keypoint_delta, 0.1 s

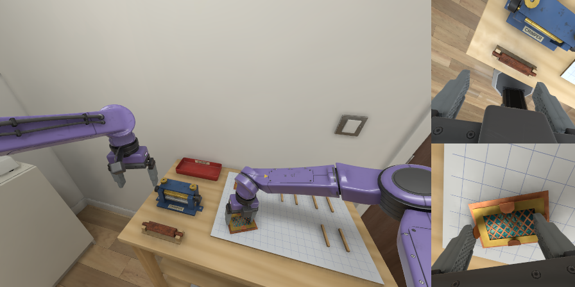R 92 580 363, -8 100 0, 98 7 16, 84. L -248 376 363, 0 100 0, 100 0 6, 94. Base. Camera 1472, 0 54 84, 100 0 0

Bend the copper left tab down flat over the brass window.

R509512502497495498486502496 L501501503499500499499500499 B500500500
